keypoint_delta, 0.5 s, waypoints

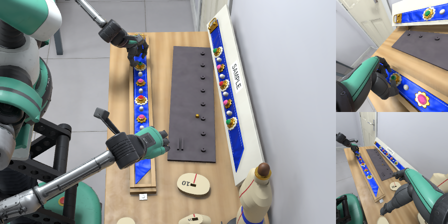R -51 1028 873, -23 91 35, 77 -6 64, 96, tips 15 -12 123, 21 106 124, 4 106 125, -13 107 122, -28 104 102. L -74 1261 1490, 17 98 -10, -49 0 -87, 14, tips 17 -26 106, 18 -68 107, 6 -44 74, -10 -40 66, -22 -40 59. Base. Camera 1305, 2 71 70, 100 -2 0

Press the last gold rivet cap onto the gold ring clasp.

R500500500t500500500 L574471417485503504489503512t500500500i500500500m500500500r500500500l501501501 B500500500
